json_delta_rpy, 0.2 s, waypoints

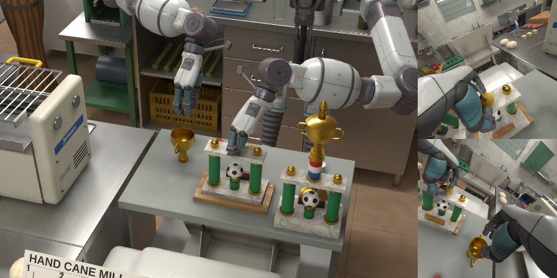R 577 -269 206, 1 -1 -100, 98 -19 1, 28, tips 21 34 153, 34 82 155, 8 83 155. L 718 -80 181, -3 -21 -98, -99 11 1, 23, tips 24 -28 133, 25 -88 135, 9 -54 83. Base. Camera 2157 236 1273, -78 -22 -58, -27 96 0

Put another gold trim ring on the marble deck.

{"right": {"position": {"x": -0.4, "y": -0.1, "z": -0.3}, "thumb": {"thumb_x": -0.4, "thumb_y": 0.0, "thumb_z": 0.0}}, "left": {"position": {"x": -0.1, "y": -0.9, "z": -6.9}, "rotation": {"roll": 0.0, "pitch": -0.1, "yaw": 0.0}, "grip": 0.17, "thumb": {"thumb_x": 0.0, "thumb_y": -2.4, "thumb_z": -0.7}, "index": {"index_x": 0.1, "index_y": 3.4, "index_z": -0.9}, "middle": {"middle_x": 0.0, "middle_y": 0.0, "middle_z": 0.1}}, "base": {"forward": -0.1, "left": 0.0, "turn_left": 0.0}}
